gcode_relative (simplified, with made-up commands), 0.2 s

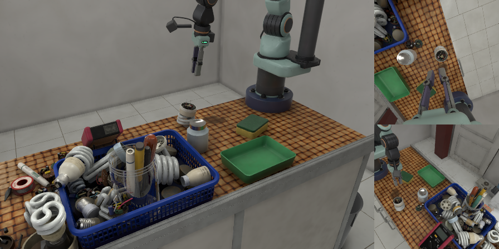R 327 28 204, 10 -11 -99, -10 -99 10, 12. Camera 751 774 508, -40 -77 -50, -88 47 -2

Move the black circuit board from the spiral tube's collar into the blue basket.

G91 G1 X-7.4 Y-5.4 Z-32.5 A-2.0 B-2.7 C-2.1 S11.9
